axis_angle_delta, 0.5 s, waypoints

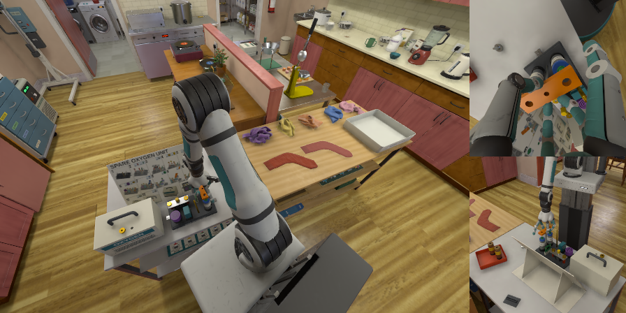R 474 -10 191, 0 0 -100, 27 96 0, 35, tips 0 -26 146, 89 -29 145, 15 21 146, -15 21 146, -89 -29 145. Base. Camera 3 139 1018, 50 -40 -77, -62 -79 0

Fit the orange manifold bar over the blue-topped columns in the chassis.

position: 0.1 0.0 -1.8; rotation: -0.59 0.48 0.65 0.7; gripper: 2.1; thumb: 0.0 1.6 -0.8; index: 0.0 0.0 0.0; middle: -0.6 -1.1 -0.5; ring: 0.5 -1.3 -0.6; little: 0.0 0.0 0.0
